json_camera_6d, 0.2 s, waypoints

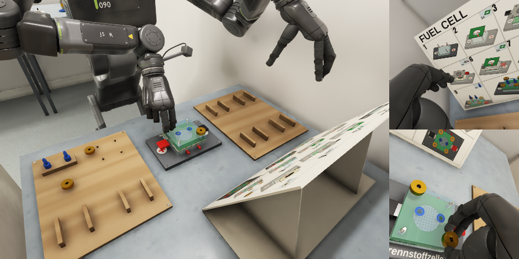R -79 -16 620, -1 76 65, 30 62 -72, 16, tips 11 31 123, 24 62 125, 6 63 125, -10 42 56, -22 41 51. L 236 -145 516, -3 77 64, -80 -40 44, 96, tips 15 12 123, 21 -106 124, 4 -106 125, -13 -107 122, -28 -105 102. Base. Camera 446, 3 -77 -64
{"right": {"position": [-0.079, -0.016, 0.620], "rotation": [0.953, -0.185, 0.239, 0.301, 0.622, -0.723], "gripper": 0.016, "thumb": [0.011, 0.031, 0.123], "index": [0.024, 0.062, 0.125], "middle": [0.006, 0.063, 0.125], "ring": [-0.010, 0.042, 0.056], "little": [-0.022, 0.041, 0.051]}, "left": {"position": [0.236, -0.145, 0.516], "rotation": [-0.593, 0.499, -0.632, -0.804, -0.400, 0.439], "gripper": 0.096, "thumb": [0.015, 0.012, 0.123], "index": [0.021, -0.106, 0.124], "middle": [0.004, -0.106, 0.125], "ring": [-0.013, -0.107, 0.122], "little": [-0.028, -0.105, 0.102]}, "base": [0.000, 0.000, 0.000]}

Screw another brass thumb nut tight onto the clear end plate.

{"right": {"position": [-0.080, -0.015, 0.620], "rotation": [0.976, 0.157, -0.150, -0.216, 0.627, -0.748], "gripper": 0.002, "thumb": [0.017, 0.045, 0.119], "index": [0.023, 0.055, 0.123], "middle": [0.006, 0.055, 0.122], "ring": [-0.011, 0.043, 0.056], "little": [-0.021, 0.041, 0.051]}, "left": {"position": [0.236, -0.146, 0.516], "rotation": [-0.593, 0.499, -0.632, -0.804, -0.400, 0.439], "gripper": 0.096, "thumb": [0.015, 0.012, 0.123], "index": [0.021, -0.106, 0.124], "middle": [0.004, -0.106, 0.125], "ring": [-0.013, -0.106, 0.122], "little": [-0.028, -0.105, 0.102]}, "base": [0.000, 0.000, 0.000]}
